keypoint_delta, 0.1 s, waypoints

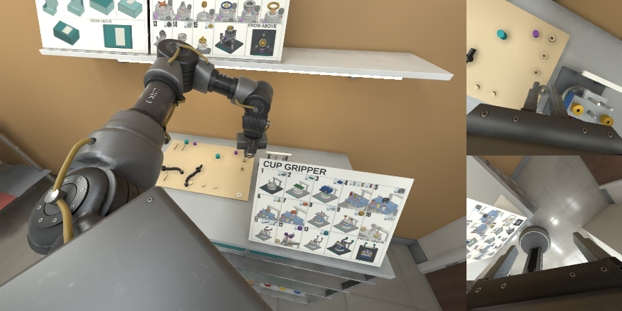R 538 262 66, 0 100 0, 72 0 -69, 110. L 68 505 530, -1 97 26, 100 0 2, 21. Base. Head 44 44. Camera 638, 0 70 72, 100 0 0

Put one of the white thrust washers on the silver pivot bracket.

R500500500 L535493496474499501515499498 B500500500 E499499
